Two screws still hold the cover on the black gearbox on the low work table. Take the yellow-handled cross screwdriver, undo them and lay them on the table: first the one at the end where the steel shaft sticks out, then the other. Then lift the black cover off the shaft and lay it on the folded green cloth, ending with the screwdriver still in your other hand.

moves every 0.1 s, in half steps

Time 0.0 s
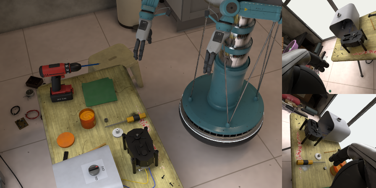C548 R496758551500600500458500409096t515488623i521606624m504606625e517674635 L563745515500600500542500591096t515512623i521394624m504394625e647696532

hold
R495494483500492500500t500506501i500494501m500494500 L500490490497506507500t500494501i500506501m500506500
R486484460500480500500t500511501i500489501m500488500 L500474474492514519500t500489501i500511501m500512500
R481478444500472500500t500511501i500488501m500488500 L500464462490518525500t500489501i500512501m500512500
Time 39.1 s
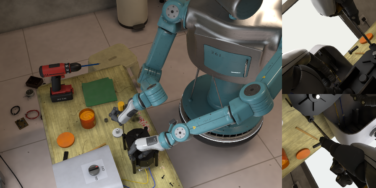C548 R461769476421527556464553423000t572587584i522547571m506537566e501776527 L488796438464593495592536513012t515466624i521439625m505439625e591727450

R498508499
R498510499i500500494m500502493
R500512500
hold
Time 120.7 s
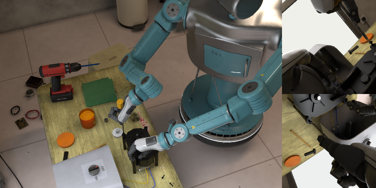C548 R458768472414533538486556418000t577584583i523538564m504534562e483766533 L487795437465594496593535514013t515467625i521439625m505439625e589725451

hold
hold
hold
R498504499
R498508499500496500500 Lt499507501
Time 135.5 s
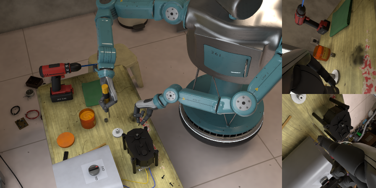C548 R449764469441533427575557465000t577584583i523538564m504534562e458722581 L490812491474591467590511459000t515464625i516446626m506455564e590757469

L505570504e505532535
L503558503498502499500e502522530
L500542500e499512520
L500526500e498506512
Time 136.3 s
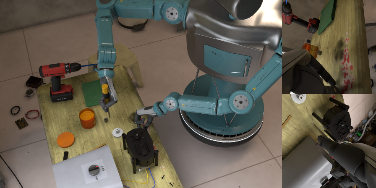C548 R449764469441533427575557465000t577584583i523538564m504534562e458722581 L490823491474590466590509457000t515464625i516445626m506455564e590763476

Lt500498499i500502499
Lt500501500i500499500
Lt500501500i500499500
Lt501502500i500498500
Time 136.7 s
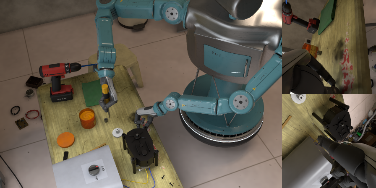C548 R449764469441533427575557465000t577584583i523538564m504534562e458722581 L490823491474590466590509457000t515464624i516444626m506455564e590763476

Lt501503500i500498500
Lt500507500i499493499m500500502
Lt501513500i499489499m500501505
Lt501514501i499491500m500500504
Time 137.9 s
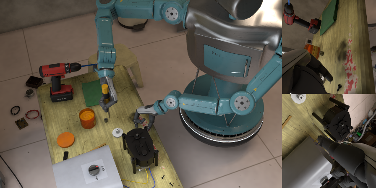C548 R449764469441533427575557465000t577584583i523538564m504534562e458722581 L491820491474590466590509457020t516480625i515432626m506457574e591762475

L502488501
Lt499495500
Lt499497500
hold
R505498497500502500500 L504498498499502502500t500502500i500498500
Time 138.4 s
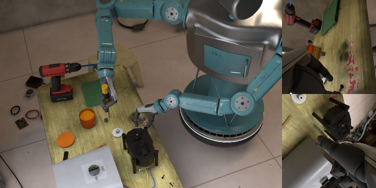C548 R449764469441533427575557465000t577584583i523538564m504534562e458722581 L491819491474590466590509457014t515474625i515432626m506457574e591762474

R524490486501514498500 L518496491492510509500t500506500i500494500
R544480474501528498500 L533494481486520517500
R546482468500536500500 L542492477485524519500e565524460
R542488470499536502500 L543490475484526520500
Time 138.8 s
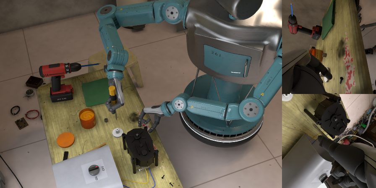C548 R455761465429533438568556453000t577584583i523538564m504534562e459735573 L496818488461584462583514446023t515479625i515427626m506457574e601765468

R540496473500536500500 L543492475482526519500
R540498473500536500500 L541492474482524519500
R540500476500536500500 L529498474484524520500
R543500475502536501500 L513504472484524520500
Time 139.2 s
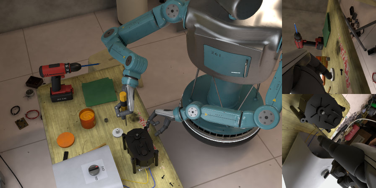C548 R463761460416533458554556437000t577584583i523538564m504534562e464751555 L504816483442572461569517429023t515480625i515426626m506457574e613766460

R543500475502536501500 L491512470486522517500
R543500475500536500500 L477514471489518514500
R543500478500538500500 L476508478494510508500
R546500478500536500500 L480502486497504503500
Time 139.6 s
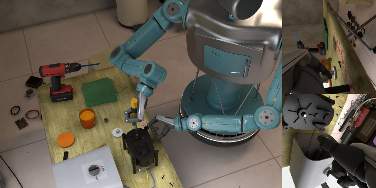C548 R472761456407533482535556425000t577584583i523538564m504534562e474758534 L500818477431562464557517420023t515480625i515426626m506457574e611763458

R546500478500536500500 L480500489
R546502478500536500500 L482500491
R547506476500532500500e580524433 L489500494
R544514477500528500500e621556451
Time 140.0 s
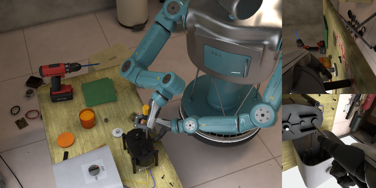C548 R482761452406533506514556418000t577584583i523538564m504534562e487761518 L497818475430562464557517420023t515480625i515426626m506457574e607762458

R535526485501524498500e612552472 L500500500
R532530492502520501500e575528486
R525530492502516501500e544512490
R523530490500512500500
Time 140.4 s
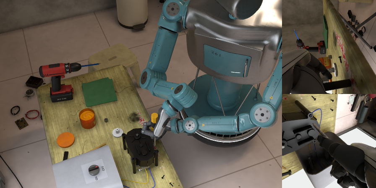C548 R489766450408533521501557418000t577584583i523538564m504534562e506768513 L497817475430562464557517420023t515480625i515426626m506457574e607761458

R515520494500508500500
hold
R500500500
hold
hold
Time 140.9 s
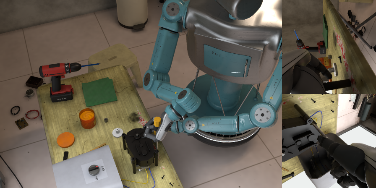C548 R491769449409532525498557418000t577584583i523538564m504534562e508769512 L497818475430562464557517420023t515480625i515426626m506457574e607762458

hold
Lt500492500i500506500
hold
Lt500492500i500506500
Lt500494500i500506500
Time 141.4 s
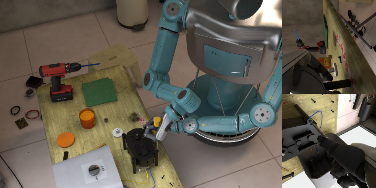C548 R491769449409533525498557418000t577584583i523538564m504534562e508769512 L497818475430562464557517420013t515472625i515432626m506457574e607762458

Lt500495500i500506500
Lt500495500i500506500
Lt500494500i500507500
Lt500494500i501507500
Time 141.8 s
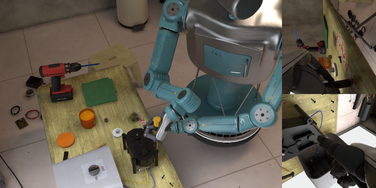C548 R491769449409533525498557418000t577584583i523538564m504534562e508769512 L497818475430562464557517420004t515466625i515439626m506457574e607762458

hold
Lt501487495i502513495m500500499
Lt502476489i504523489m500500497
Lt504467484i506532483
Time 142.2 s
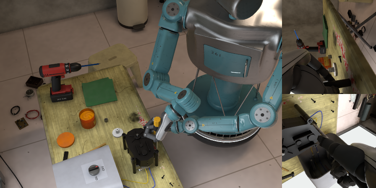C548 R491769449409533525498557418000t577584583i523538564m504534562e508769512 L497817475430562463557517420000t516464624i519442626m506457572e607761458

Lt504469485i505531484m500500497
Lm500500497
Lm500500497
Lm500500497
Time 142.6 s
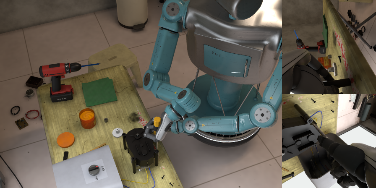C548 R491769449409533525498557418000t577584583i523538564m504534562e508769512 L497818475431562463557517420000t515463624i516442625m507457569e607762458

hold
R497502500498496499500 Lm500500497
R497508497498488499500
R499510494500486500500
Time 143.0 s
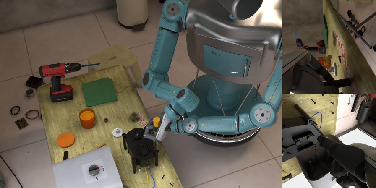C548 R490770449408533520503556417000t577584583i523538564m504534562e507770514 L497818475431562463557517420000t515463624i516442625m507456566e607762458

R501510496 Lt505470486m500500497
R500508500
R500506503
R500506503 Lm500499499
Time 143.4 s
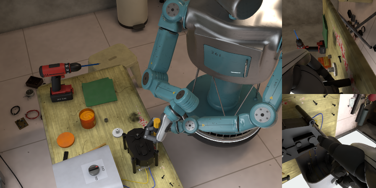C548 R490772448407533518504557418000t577584583i523538564m504534562e506770515 L497818475431562463557517420000t515463624i516442625m507456563e607761458

R500508500502500501500
R500506500
R499506502
hold
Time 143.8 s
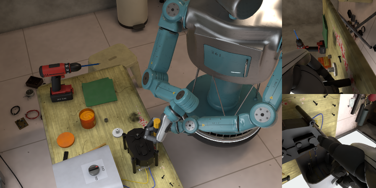C548 R490772448407533518504557418000t577585583i523538564m504534562e507771515 L497818475431562463557517420000t515463624i516442625m507455563e607761458

hold
R502512501503500505500
R500518503505500507500
R500522503507500508500
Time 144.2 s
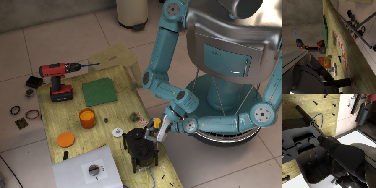C548 R491772448407532518504557418000t577585583i523538564m504534562e507771515 L497818475431562463557517420000t515463624i516442625m507455563e607761458

R496528505507500508500
R496530505508500509500
R496530502510494510500
R498532490508466512500
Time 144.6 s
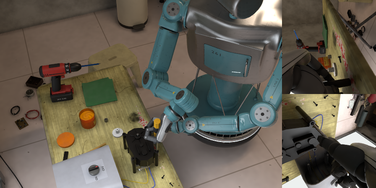C548 R491772448407533514508557418000t576584583i523538564m504534561e507771516 L497818475431562463557517420000t515463624i516442625m507455563e607761459

R499534479508434512500
R503540474509416515500
R507548472509412518500
R511550473507414516500
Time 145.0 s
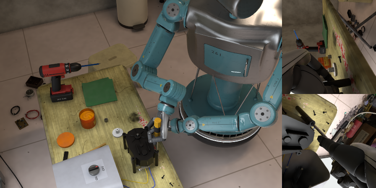C548 R493772439414533460551556435000t577584583i523537563m504534561e495772527 L497818475431562463557516420000t515463624i516442625m507455563e607761459

R513552477504416514500
R518544481500416513500
R522538482498418512500
R525538484497418510500
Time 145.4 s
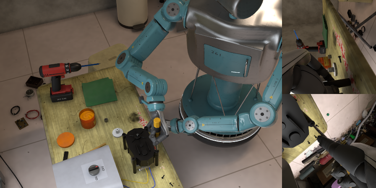C548 R499773432449534421579556474000t577584583i524536563m505533561e479764535 L497818475431562463557517420000t515463624i516442625m507455563e607762459

R528536487495416509500
R531534494494414508500 Lt506470486
R530532498493420505500
R517532501492450504500
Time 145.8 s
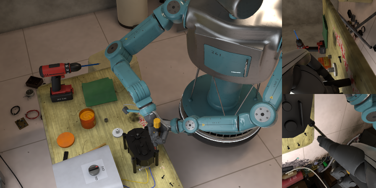C548 R507773430497535406581556518000t577584583i523537563m504534561e468751535 L497818475431562463557517420000t516463624i516442625m507455563e607762459

R505530504490478502500
hold
hold
R499522504493500502500
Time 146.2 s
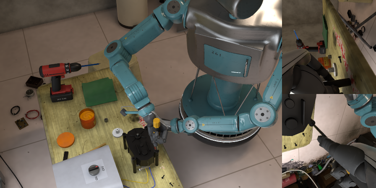C548 R508773430501534406580556521000t576584583i523537564m504534561e468750535 L497818475431562463557517420000t516463624i516442625m507455563e607762458

R499512504496502502500
R499504502497502500500
R500496500
R500490503
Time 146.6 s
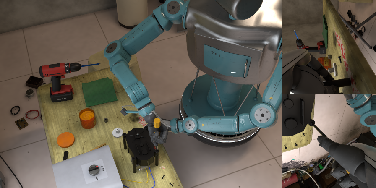C548 R508772430500534406580556520000t577584583i523537564m504534561e468750535 L497818475431562463557517420000t516463624i516442625m507455563e607762458

R499486502497504500500
R484494500500532500500
R472500500502564501500e513524506
R468500508500578500500e528542500
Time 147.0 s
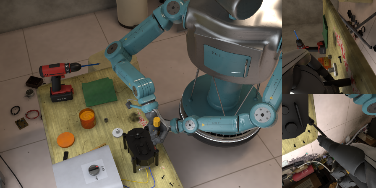C548 R502771431472534410582557495000t577584583i523537564m504534561e468752536 L497818475431562463557517420000t516463624i516442625m507455563e607762458

R469496513497582500500
R469498516499584502500
R471500520500584500500
R476500524500584500500
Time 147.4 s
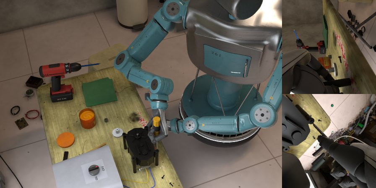C548 R494770436426533441565556449000t577584583i523537564m504534561e478761532 L497818475431562463557517420000t516463624i516442625m507455563e607761458

R482500529500582500500
R486500533500582500500
R491500534502584501500
R495500535502582501500
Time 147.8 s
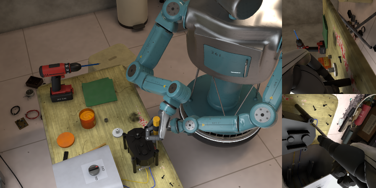C548 R490770445406533493525556421000t577584583i523537564m504534561e491765520 L497818475431562463557517420000t516463624i516442625m507455563e607762458

R501500534500576500500e577510449
R504500524500550500500e566514469
R505502509503520500500
R502502501
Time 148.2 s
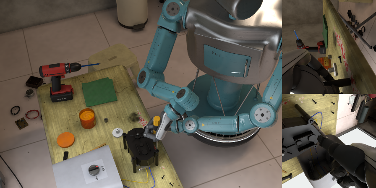C548 R490770450408533521501556417000t577584583i523537564m504534561e502767514 L497818475431562463557517420000t516463624i516442625m507455563e607762458

hold
hold
R500504497500494500500
R501510493500486500500
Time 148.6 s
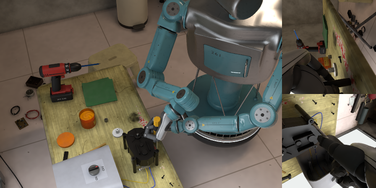C548 R490771449407533518504556417000t577584583i523537564m504534561e502768514 L497818475431562463557517420000t516463624i516442625m507455563e607762458

R502514494502488501500
R501514498
R499514502502500501500
R497516500503496503500
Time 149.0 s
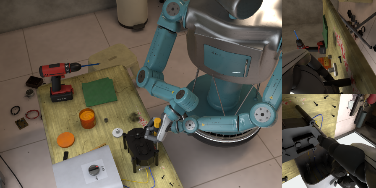C548 R491772448407532514507556418000t577584583i523537564m504534561e501768515 L497818475431562463557517420000t516463624i516442625m507455563e607761458

R497516487505468504500
R500518474505436504500
R504518470502418504500
R509518469501414506500
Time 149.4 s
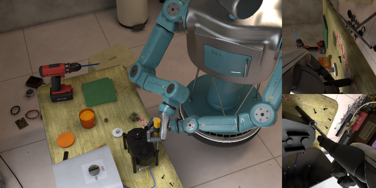C548 R492772441410533471543556429000t577584583i523537564m504534561e493769523 L497818475431562463557517420000t516463624i516442625m507455563e607762458

R515518469501414506500
R519518469501414506500
R526520474501412506500
R529520480499412504500
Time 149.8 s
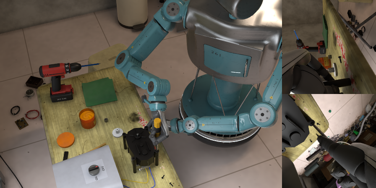C548 R498772433444533424576557469000t577584583i523537564m504534561e478763534 L497818475431562463557517420000t516463624i516442625m507455563e607762458

R534520484499412504500
R533520491497414503500
R534520496496414502500e471460505
R532520502494414501500e490478490
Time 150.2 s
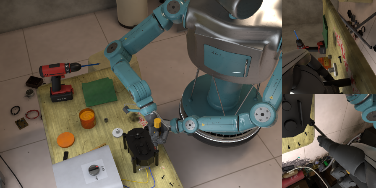C548 R508772430499534406580557520000t577584583i523537564m504534561e468751535 L497818475431562463557517420000t516463624i516442625m507455563e607762458

R532520505496414499500e507492472
R534518509496416499500
R524506509496444499500
R509494505496480499500
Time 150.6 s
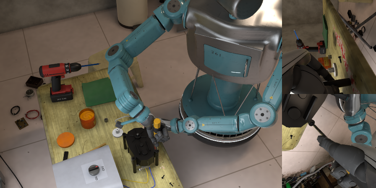C548 R515772432542535416563556554000t577584583i523537564m504534561e470748527 L497818475431562463557517420000t516463624i516442625m507455563e607761459

R489494494497526500500
R475494490496564502500
R467498494497580500500
R464498500497584500500
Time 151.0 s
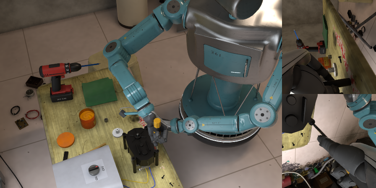C548 R508772430500534406580557521000t577584583i523537564m504534561e467748534 L497818475431562463557517420000t516463624i516442625m507455563e607761458

R465498502498584499500
R465498508498584499500
R466500511500586500500
R466498516500588500500
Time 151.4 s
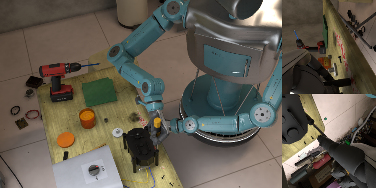C548 R498771432446533422577557471000t577584583i523537564m504534561e471754535 L497818475431562463557517420000t516463624i516442625m507455563e607761458

R468498523500590500500
R472500529500590500500
R478500534500588500500
R486500537502588501500
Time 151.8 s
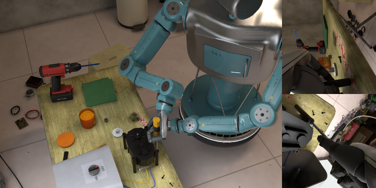C548 R491771440411533469545556430000t577584583i523537564m504534561e483762526 L497818475431562463557517420000t516463624i516442625m507455563e607761458

R493500538502588501500
R497502536503584500500
R501504524503556500500
R502504510
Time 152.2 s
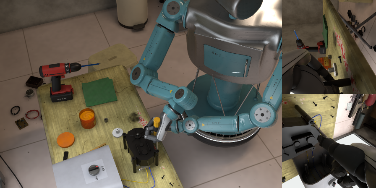C548 R490772448407533514508556417000t577584583i523537564m504534561e495764515 L497818475431562463557517420000t516463624i516442625m507455563e607761458

R502506504502506501500
R502510501503498503500
R501508486503468503500
R499510473503436500500
